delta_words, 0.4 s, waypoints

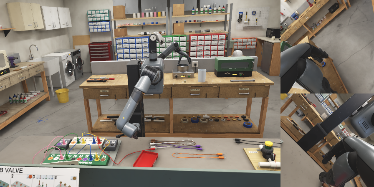R -66 758 1302, 21 89 40, 1 -41 91, 9, tips 17 28 123, 25 65 125, 6 43 75, -13 40 66. L 450 509 2354, 0 100 0, -99 0 13, 96, tips 17 13 122, 29 -106 123, 6 -107 125, -18 -107 121. Base. Camera 868, -2 33 94, 100 5 0

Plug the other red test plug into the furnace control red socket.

R right 84 down 28 near 14 tipnear 10 cw 10 tipright 25 open 1t500500500i500500500m500500500r500500499 L down 1 away 1 B500500500
